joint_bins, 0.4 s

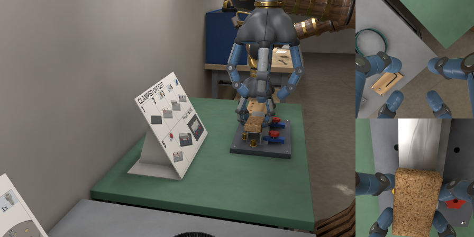R joints 13 70 -91 111 71 -96 -41, 491 119 913, 0 1 -100, -74 67 0, 72, tips 0 -47 175, 39 17 174, 3 45 175, -44 -13 175. L joints 0 98 77 107 -101 -99 -18, 438 679 1184, 0 0 -100, 0 -100 0, 60, tips 0 40 179, 40 0 179, 0 -40 179, -39 0 179. Torso joints 342. Base. Camera 395 1501 1397, 27 -91 -33, -96 -28 -1

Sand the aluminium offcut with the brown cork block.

164 128 120 154 128 127 120 75 128 128 128 128 128 128 128 128 128 128 128 128 127 128 127 129 127 128 128 78 128 128 128 128 128 128 128 128 128 128 128 128 127 128 128 128
